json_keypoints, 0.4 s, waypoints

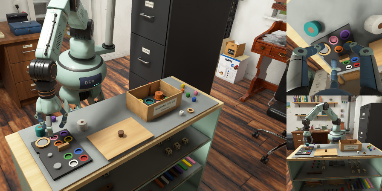R 466 -362 879, 5 -3 -100, 80 60 3, 56, tips 0 -37 146, 31 18 146, -31 18 146. Base. Camera 1259 -538 1506, -67 53 -52, 59 81 6
{"arm": {"points": [459.3, -359.0, 998.3, 435.2, -385.1, 877.5, 496.2, -339.3, 879.6], "thumb": [0.0, -36.6, 146.2], "index": [31.2, 17.9, 146.2], "middle": [-31.0, 17.8, 146.1]}, "base": [0.0, 0.0, 0.000]}

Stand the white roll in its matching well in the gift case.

{"arm": {"points": [440.2, -258.2, 1006.8, 425.9, -285.5, 885.4, 486.3, -247.5, 890.9], "thumb": [0.0, -35.1, 146.2], "index": [31.1, 17.4, 146.4], "middle": [-31.0, 17.4, 146.3]}, "base": [-0.1, -0.2, 0.000]}
